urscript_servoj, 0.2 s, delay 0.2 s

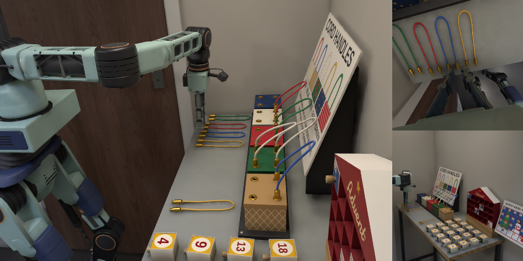R joints 19 90 86 95 94 -87 73, 481 244 65, -7 0 -100, 5 -100 0, 20. Torso joints 415. Base. Camera 725 -816 584, -22 86 -45, 98 19 -11
servoj([0.3323, 1.5634, 1.4959, 1.6541, 1.6409, -1.5146, 1.2714])
rq_move(217)
set_torso([0.415])
set_base([0.000, 0.000, 0.0000])

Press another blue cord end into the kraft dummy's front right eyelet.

servoj([0.3237, 1.6051, 1.4446, 1.6076, 1.6014, -1.4583, 1.2826])
